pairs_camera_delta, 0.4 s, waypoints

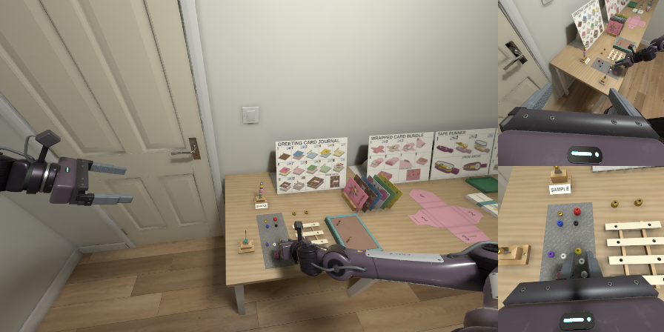R 157 319 694, -11 21 97, 99 -10 13, 22. L -335 47 442, 61 18 77, 59 55 -60, 110. Base. Camera 735, 0 -78 -63

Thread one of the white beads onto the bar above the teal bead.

R: position x=-1 y=+23 z=+20 rotation rx=-0.1 ry=+0.4 rz=-0.5 | L: position x=+0 y=+0 z=+0 rotation rx=+0.1 ry=+0.0 rz=+0.0 | base forward=+0 left=+0 turn_left=+0.0
